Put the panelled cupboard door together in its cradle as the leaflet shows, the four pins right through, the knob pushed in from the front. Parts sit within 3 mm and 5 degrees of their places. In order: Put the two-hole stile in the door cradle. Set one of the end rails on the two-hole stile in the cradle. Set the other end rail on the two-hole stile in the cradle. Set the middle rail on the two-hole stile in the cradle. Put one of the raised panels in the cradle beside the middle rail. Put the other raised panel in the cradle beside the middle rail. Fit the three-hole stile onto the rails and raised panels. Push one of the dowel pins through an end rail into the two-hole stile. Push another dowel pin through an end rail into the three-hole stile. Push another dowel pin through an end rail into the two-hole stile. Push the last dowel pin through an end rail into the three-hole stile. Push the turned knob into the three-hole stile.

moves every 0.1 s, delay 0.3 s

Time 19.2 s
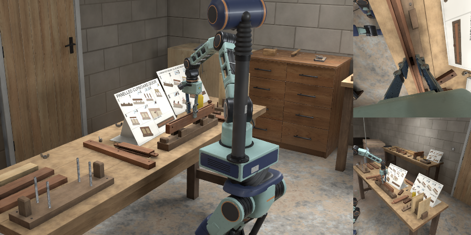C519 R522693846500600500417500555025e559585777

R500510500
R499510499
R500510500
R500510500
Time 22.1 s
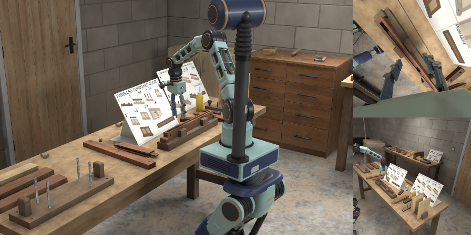C519 R503690831510600499446506584069e544581769

R473501476500517496500
R472502476500517496500
R472503476501518496500
R473504476501518496500
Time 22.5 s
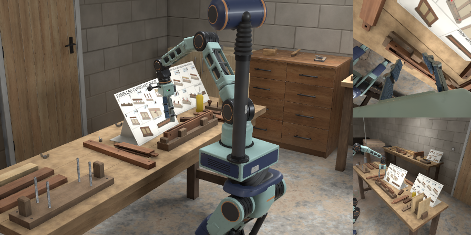C519 R491690820515599496471508595069e534582765

R472505475501518496500
R473506475501518496500
R474507475501517496500
R473508474501517497500
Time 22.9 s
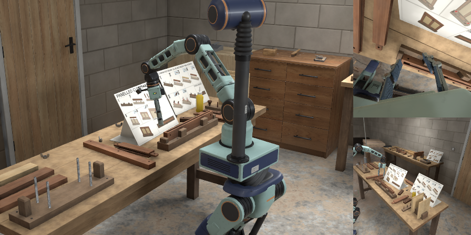C519 R479692809520598493499508600069e524585762

R473509475501518496500
R473512475501518496500
R473515475501517496500
R474517476501516496500
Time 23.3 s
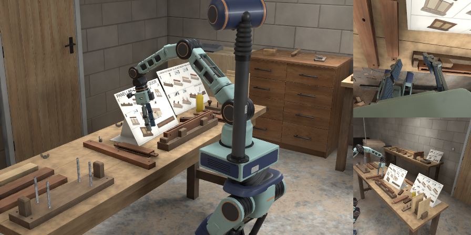C519 R467695798524597489526505596070e515590758

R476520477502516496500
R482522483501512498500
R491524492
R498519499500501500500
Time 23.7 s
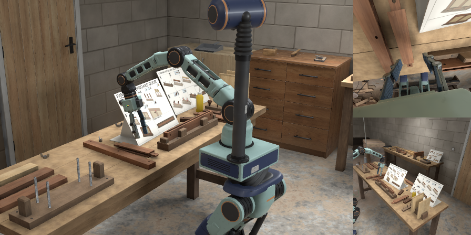C519 R456703787527595484549500587070e505599755

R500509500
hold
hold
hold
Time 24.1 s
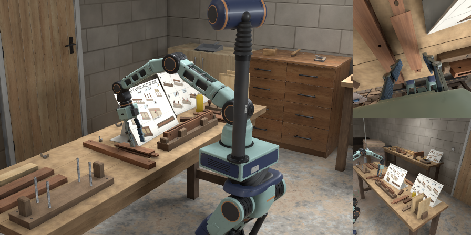C519 R454710785527595484554499584070e502604755

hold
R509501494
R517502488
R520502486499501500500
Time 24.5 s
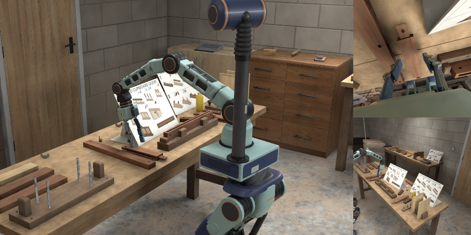C519 R454710785527595484554499584069e502604755

R520502486
R518502487
R515503489
R508509494
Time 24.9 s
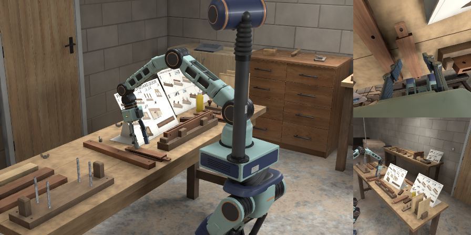C519 R462711779527595483554500584070e506596753

R503515498
R500518500
R500517501
R500510500
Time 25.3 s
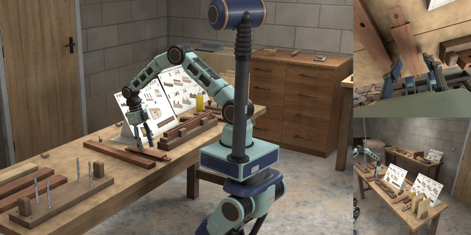C519 R466715776527595483554500584069e507594753

hold
hold
R500500500500500501460
R500500500500500500460
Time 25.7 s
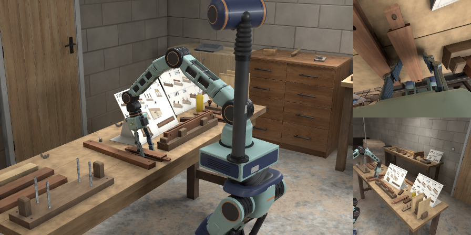C519 R466720776527595483554500584070e506597754

R500500500500500500460
R500500500500500500460
R500500501500500500460
R500500501500500500490
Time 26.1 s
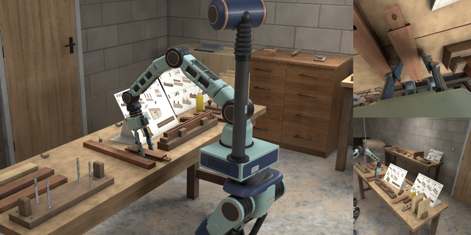C519 R466720776527595482554500584051e506597754

R500500500500500500490
R500500500500500500490
hold
hold
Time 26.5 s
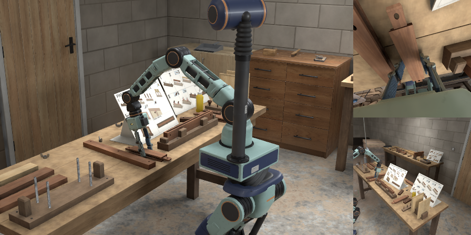C519 R466720776527595483554500584049e506597754

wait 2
R500491500
R500481500
R500473500
R502469498
R509465491
R517465483
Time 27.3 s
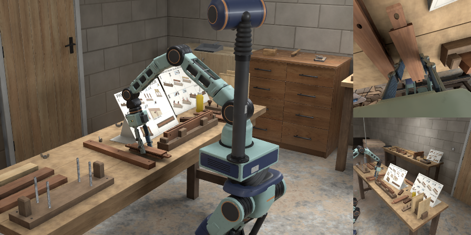C519 R466713776526595483554500584049e508593752

R525473475
R529483471
R530492470
R529497471
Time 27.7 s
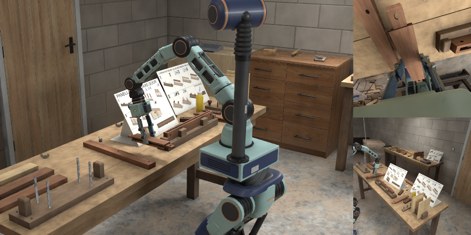C519 R473699770526595483554500584049e516580746

R523500476
R517500483
R509500491
hold
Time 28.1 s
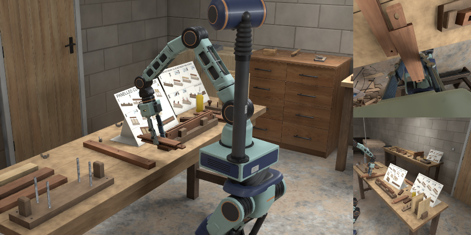C519 R486697758526595483554500584049e525571739

hold
hold
R500499500
B498497501
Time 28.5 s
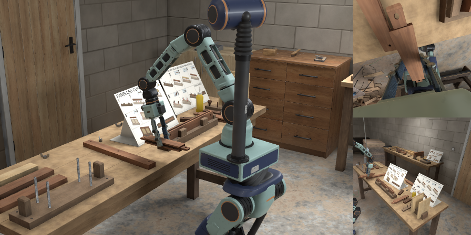C519 R488697756527595483554500584049e526570738

B494492504
B490487506
B487482509
B484477511
B481473513
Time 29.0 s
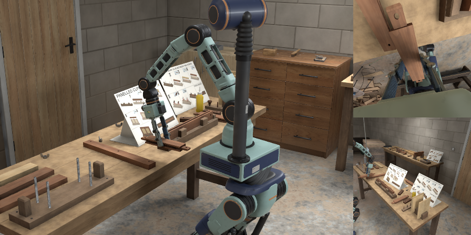C519 R490697755527595483554500584049e529570738

B478469514
B476467515
B475465516
B475464517
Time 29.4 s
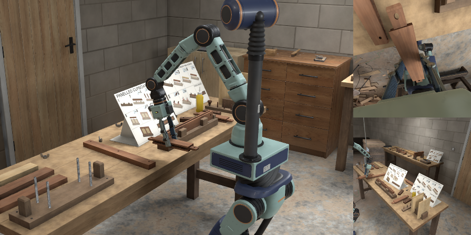C519 R501697755528595484551500586049e542570739

B474464518
B474465517
B475466516
B478468515
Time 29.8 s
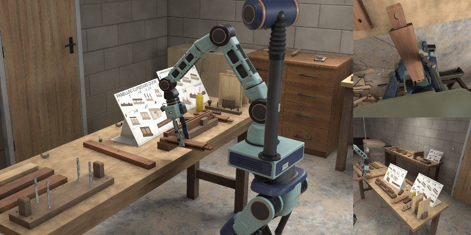C519 R517697755528595485546500589049e559570741

B480471514
B482474512
B484479510
B488484508
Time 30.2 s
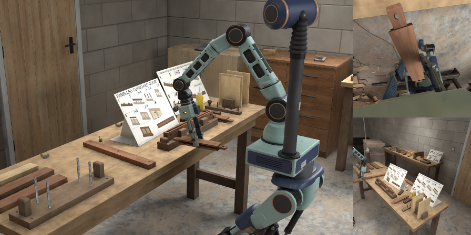C519 R533697756529595487542500591049e575570744

B492489506
B496494503
hold
hold
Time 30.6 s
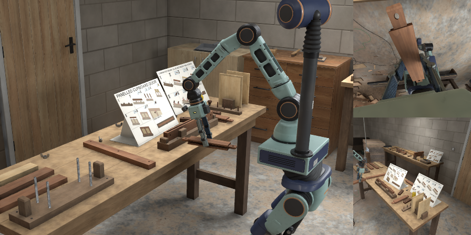C519 R542697756529595487539500592049e583570745

hold
hold
R502496513504501503500
R504493527508502507500
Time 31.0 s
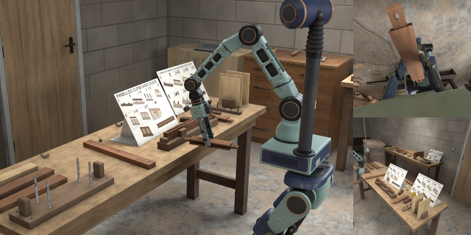C519 R543697756529595488539500592049e583570745

R506491537511502510500
R505490543513502511500
R504489544513503511500
R505489545513503511500
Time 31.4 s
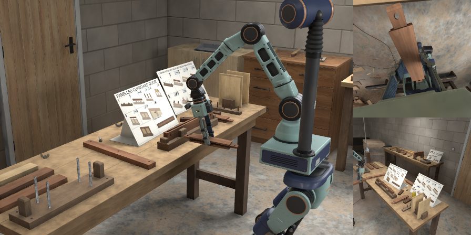C519 R544695764522597495541496591049e590566744

R505489545514503511500
R505489545514503512500
R504489546513502512500
R504488547513502512500
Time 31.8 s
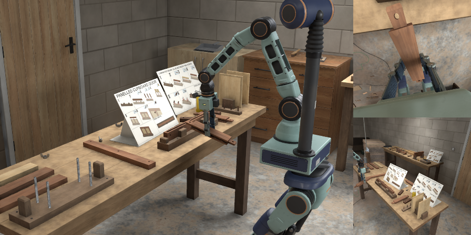C519 R546691784505599513546486588049e599562742

R504488548513502513500
R505487547512501513500
R506486548512501514500
R506486549512501514500
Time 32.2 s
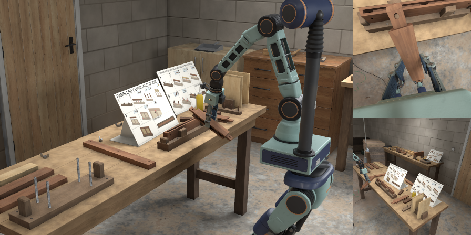C519 R547687804487594532553479582049e605560741

R506486550511500514500
R506486551510499515500
R507485552509499515500
R507484551509499515500e512507530
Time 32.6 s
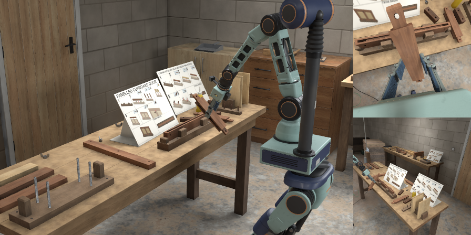C519 R549681825468582548558477578049e608560745

R507484549508498516500e510510531
R507483549507496516500e511512533
R507483549505496516500
R506483549505496516500
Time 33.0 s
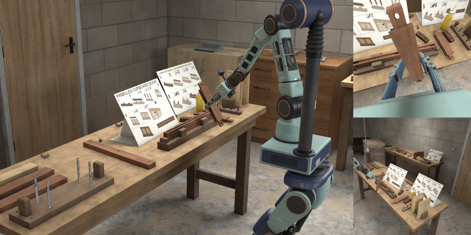C519 R551675848450566557562481576049e614563759

R505485549504496516500
R505488548503495516500
R503494542503495514500
R500501533502497511500
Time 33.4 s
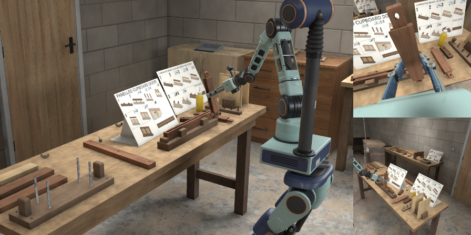C519 R553667869432547557560491579049e620570775

R495510521501499506500
R494516511
R495512503
hold
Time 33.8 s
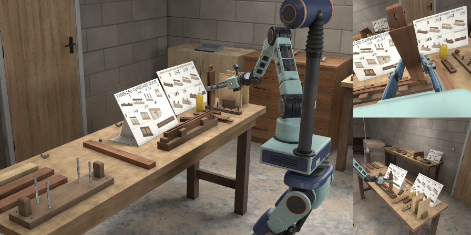C519 R554666886421532553556500583049e623582790

R500508500499500499500
hold
hold
R499506500500501500500
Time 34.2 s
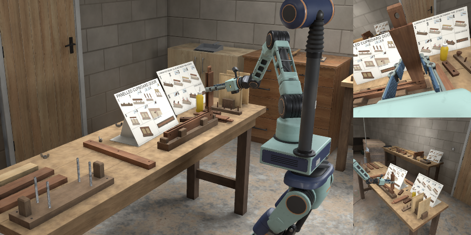C519 R552668887421530553556500583049e622584792

R498505500
R498507500500500500500
R499510500
R499513500
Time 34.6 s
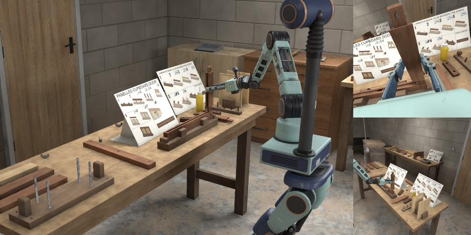C519 R552668888421528554556500583049e622584792

R500516499
hold
R501516498
hold
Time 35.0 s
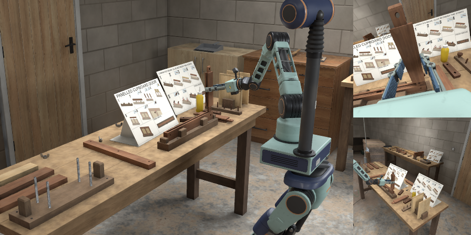C519 R552669888420526554556500583049e623586793

hold
R500512499
R500507499
R501502498
R501498498
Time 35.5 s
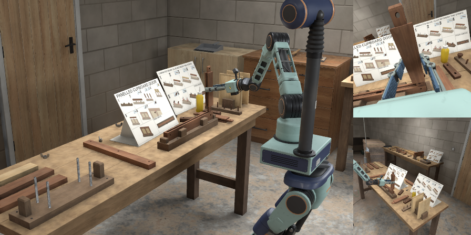C519 R552669888420525554556500583049e623586793

hold
R499498499
hold
R500499500
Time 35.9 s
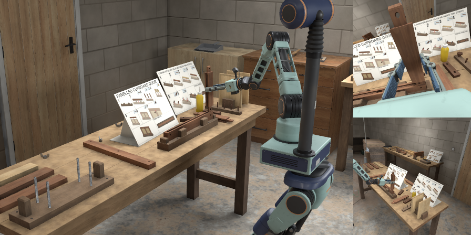C519 R552668888421529554556500583049e622584792

hold
R501499500501500502500
R501498499502500503500
R502497498503500504500
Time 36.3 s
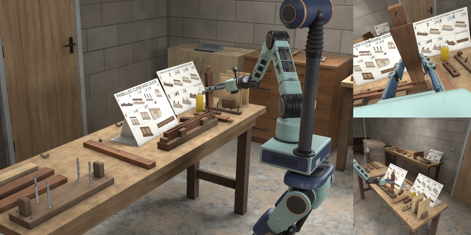C519 R552668888421529554556500583049e622584791

R502497498503501504500
R501502499
R500506500
R499507500
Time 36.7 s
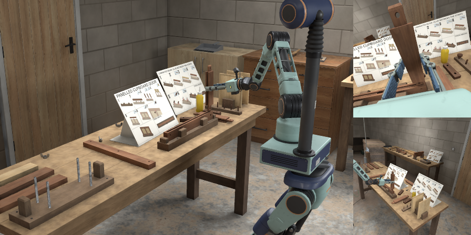C519 R553667887420523555557500582049e623585793

R500507500
hold
R500502500
hold
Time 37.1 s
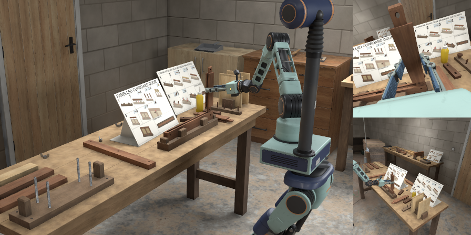C519 R552670887420522555557500582049e623587794

hold
R500507500
R500514500
R500517500
R500515499500499500500
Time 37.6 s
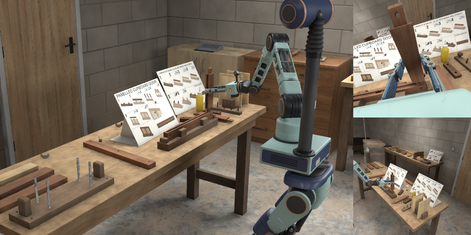C519 R553671887420522555557500582049e623588795

R500508499
hold
R500501500
hold
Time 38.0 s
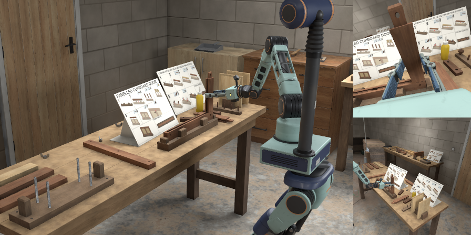C519 R553677887419522555556500583049e623592798

R500501500500500500519
hold
hold
hold
R502499498
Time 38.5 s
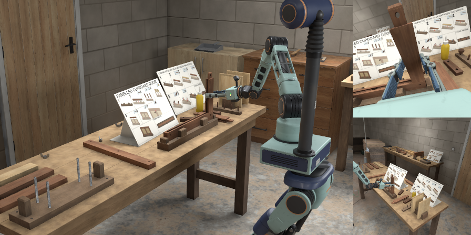C519 R553678887419522555556500583057e623592798

R512497492
R522493485
R525486483
R521477485
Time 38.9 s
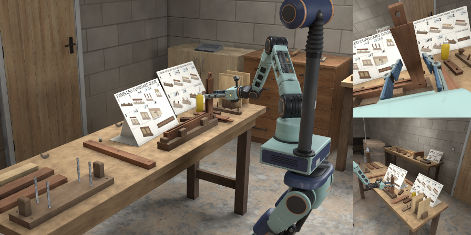C519 R553677886419522555556500583068e624590797

R518466487
R515458489
R509452493
R503448498
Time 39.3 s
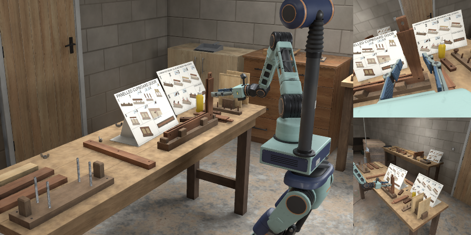C519 R563670880420522555557500582068e628581789

R500446500
R500446500
R500446500
R500447500
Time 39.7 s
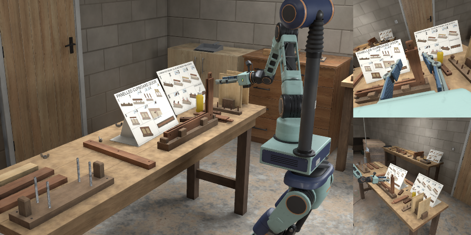C519 R567648877419522555556500583068e629569775

R500449500
R500452500
R500460500
R500472500
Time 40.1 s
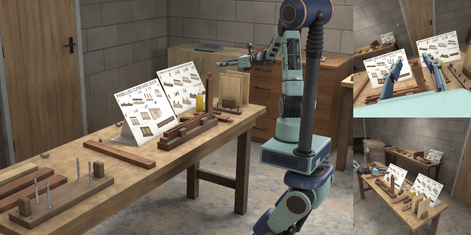C519 R567625877419522555556500583068e629563763

R500486501
R500496501
hold
R500500500
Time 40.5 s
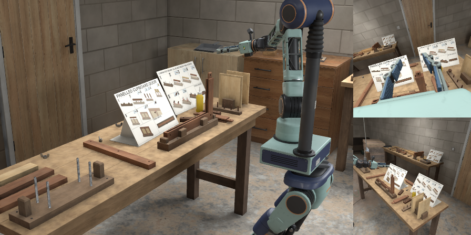C519 R567610877419522555556500583068e629561758

hold
B505498500
B513495500
B521492500
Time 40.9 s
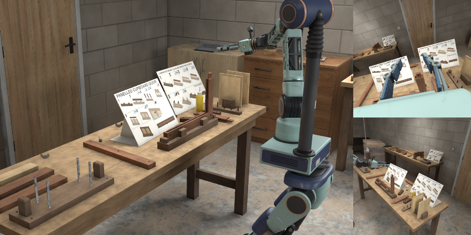C519 R567609877419522555556500583068e629561758

B530488500
B538485499
B545483499
B550480499
